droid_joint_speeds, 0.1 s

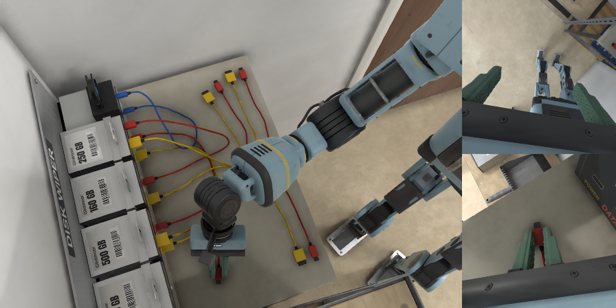R joints 32 12 2 77 38 -81 -53, 550 -267 23, 38 42 -82, 75 -66 1, 15. L joints 111 50 -74 129 114 -104 83, 293 199 384, 0 0 -100, 0 -100 0, 110. Torso joints 519. Camera 599 -167 1030, -23 -27 -93, -75 66 0

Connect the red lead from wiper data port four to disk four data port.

[-0.03, 0.03, 0.09, 0.54, -0.19, -0.27, 0.60, 1.00, 0.00, 0.00, 0.00, 0.00, 0.00, 0.00, 0.00, 0.00, 0.000]
